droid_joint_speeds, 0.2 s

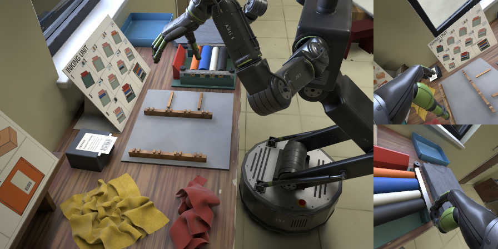R joints 123 24 -111 132 82 -93 138, 370 -101 91, 1 1 -100, 83 -56 1, 13, tips 5 32 122, 25 56 124, 11 63 125, -10 41 57, -22 41 52. L joints 126 75 -76 97 83 -107 31, 401 447 329, 1 0 -100, -97 -25 -1, 96, tips 15 12 123, 21 -106 124, 4 -106 125, -13 -107 122, -28 -104 102. Torso joints 285. Base. Camera 54 1219 829, 29 -68 -67, -93 -36 -5

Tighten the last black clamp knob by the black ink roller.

[-0.05, -0.23, 0.03, -0.29, 0.43, -0.28, 0.58, 1.00, 0.006, 0.002, -0.004, 0.000, 0.000, 0.000, -0.002, -0.006, -0.005, 0.000, 0.006, -0.005, -0.002, 0.005, -0.004, 0.00, 0.00, 0.00, 0.01, 0.00, -0.01, 0.01, 0.00, 0.000, 0.000, 0.000, 0.000, 0.000, 0.000, 0.000, 0.000, 0.000, 0.000, 0.000, 0.000, 0.000, 0.000, 0.000, 0.000, 0.000, 0.000, 0.00]
